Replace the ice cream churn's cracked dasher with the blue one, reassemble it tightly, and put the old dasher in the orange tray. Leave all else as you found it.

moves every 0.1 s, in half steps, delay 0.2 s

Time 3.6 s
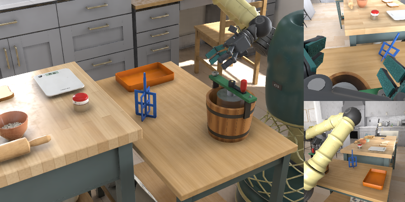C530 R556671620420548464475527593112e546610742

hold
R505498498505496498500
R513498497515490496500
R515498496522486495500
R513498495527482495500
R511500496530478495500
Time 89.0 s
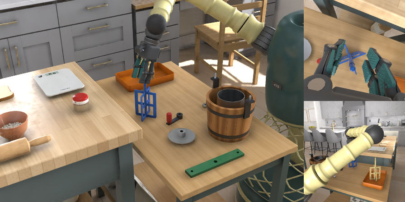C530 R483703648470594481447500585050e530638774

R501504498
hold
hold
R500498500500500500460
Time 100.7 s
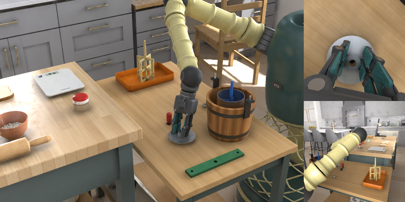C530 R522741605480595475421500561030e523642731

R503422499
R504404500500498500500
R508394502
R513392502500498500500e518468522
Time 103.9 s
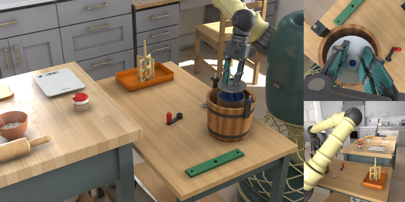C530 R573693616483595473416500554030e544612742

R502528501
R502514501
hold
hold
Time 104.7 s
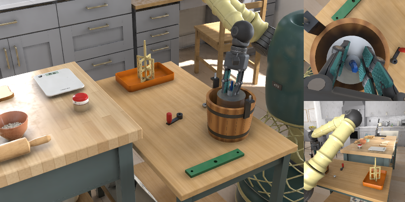C530 R573700616483595473416500554050e543613740

hold
hold
R501478498
R501452498
R500430500
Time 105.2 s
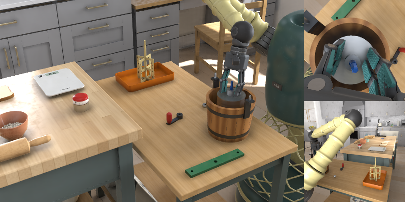C530 R573698616483595473416500554050e543613741

R499422497
R495432487500502500500
R490456471500504500508
R479492447502510501500
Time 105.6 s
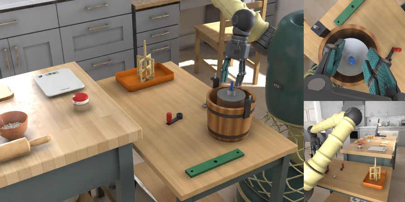C530 R573684616483595472416500554050e547609744

R472524426503514499500
R468548415501518498500e496512409
R466560416500520500500e498516405
R467568419499522502500e502516405
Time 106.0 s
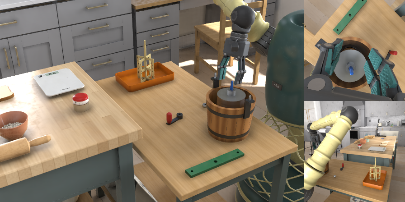C530 R568684603481595475421500561058e547610729

R471570423499522502500
R471574423499520502500
R470578425497520501500
R473578429496522503500
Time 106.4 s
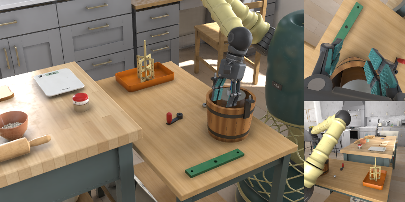C530 R560701583477595480433500574058e548614708

R474580431498522504500
R474582436498520504500
R477580444497516501500
R484568461497510501500
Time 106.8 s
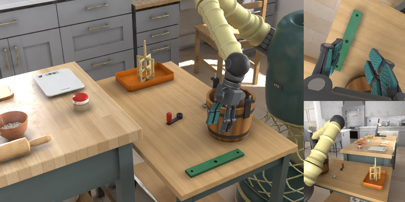C530 R554718568473595484446499584058e550622689

R491548478
R497524492499502502500
hold
hold
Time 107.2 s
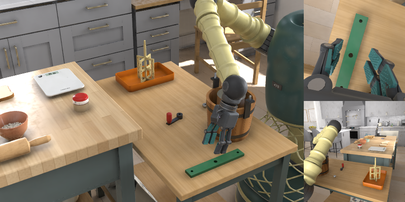C530 R552729562472595484450500586058e550628680

hold
R500522500
R500544500
R498556499
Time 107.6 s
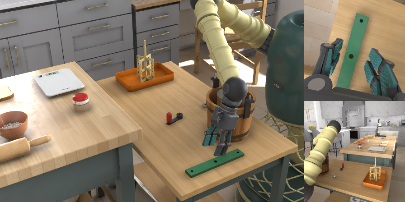C530 R552730562472595484450500587058e550629680

R500552500
R502542501
R500530500
R500514500
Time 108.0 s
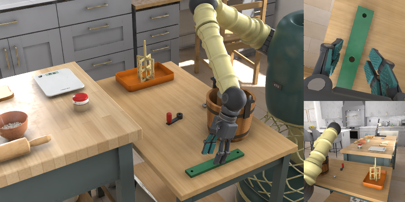C530 R552741562472595484450500587058e549634676

hold
hold
hold
hold
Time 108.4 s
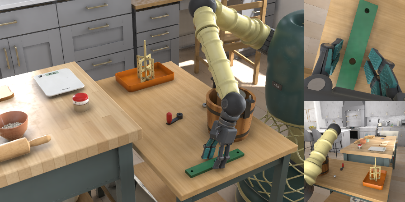C530 R552744562472595484450500587058e549634676

R500500500499500502472
hold
hold
hold
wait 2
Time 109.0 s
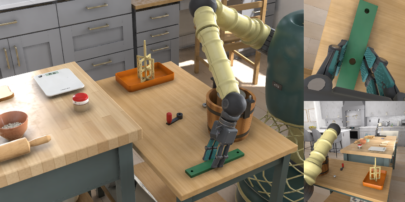C530 R552744562471594484450500587040e549634676

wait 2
R500476500501498498500
R500450500
R502420501500496500500
R503402504500492500500
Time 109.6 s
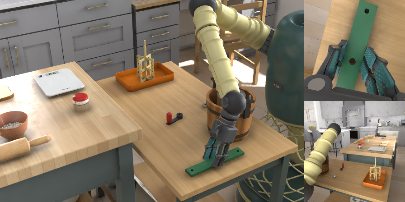C530 R552737562472595484449500586040e549632678

R503390504503486499500
R504388506504482497500
R505388507504478496500
R509388509504476496500
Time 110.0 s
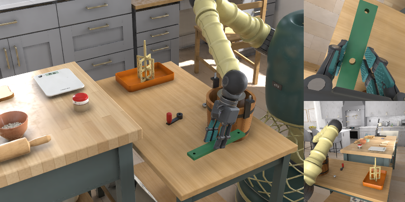C530 R553714563475595482439499579040e549625686

R513390509504474497500
R520390510504474497500
R523388512504474497500
R529392510504474497500
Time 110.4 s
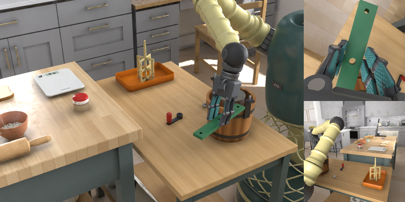C530 R555693565480596481426498568040e549620694

R538396510504474497500
R545396509502474496500
R551400510501472498500
R555404510501472498500
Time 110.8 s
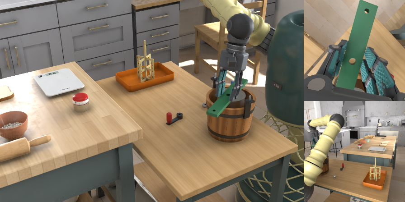C530 R563670567486597479414499552040e551615698

R564408511501474498500
R568408511501474498500
R569412514501474498500
R569412519501474498500
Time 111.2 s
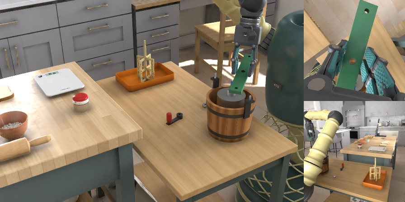C530 R577649570491597477406499533040e556610699

R564414529499474497500
R554418545499472497500
R526430564499474497500
R497448579499476497500
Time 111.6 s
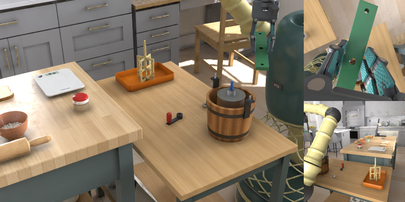C530 R591629579498597476401500510040e559606703

R467474589499474497500
R449498593499474497500
R442526590499474497500
R447548581498474499500
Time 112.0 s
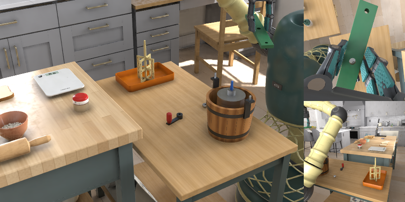C530 R585624596503597474400501493040e550609719

R460572567498474499500
R472590556496474498500
R484600541496474498500
R495604529496474498500
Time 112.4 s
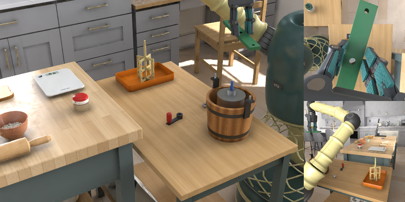C530 R576642612510595472404501471040e536622735

R502606519498476499500
R503606513497478501500
R502602510496484500500e465562512
R503598508498488499500
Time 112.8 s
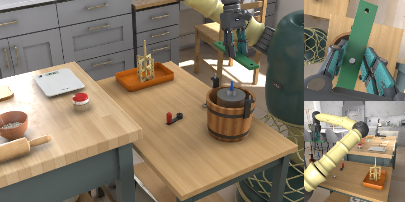C530 R575663615514595472410500456040e527635742

R503578504500492500500
R502552501500496500500
R502522501
R500506500
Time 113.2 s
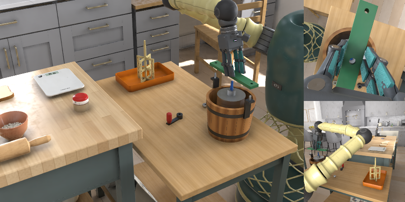C530 R576681616516594472413500450040e522645743

R500498500
hold
hold
hold
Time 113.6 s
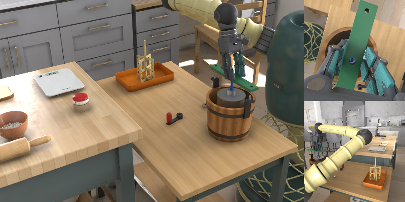C530 R576682616516594471413500450040e522645743

R500508500
R500516500
R499520502
R500520500
R502520501
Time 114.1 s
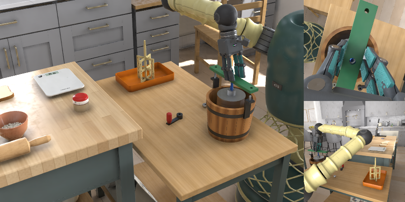C530 R575684616516594472413500450040e521646743

R502516501
R500508500
hold
hold
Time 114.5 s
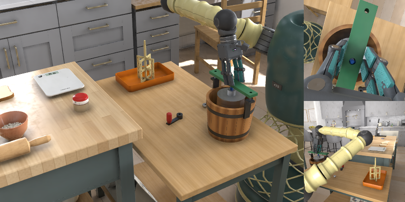C530 R576689616516594471413500450040e520648743

hold
R499502502
R498504504
R501510503
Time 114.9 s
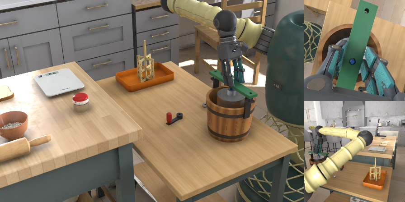C530 R575689616516594472413500450040e520648743

R501514503
R500516500
R501514498
hold
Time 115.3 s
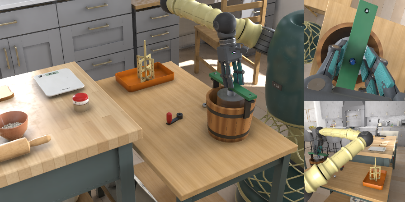C530 R575693616516594471413500450040e520649744

R502500501
hold
hold
R500500500500500500518
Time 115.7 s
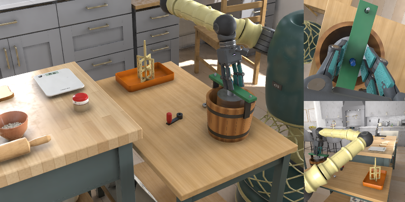C530 R575693617516594471413500450040e520649743

hold
hold
hold
hold
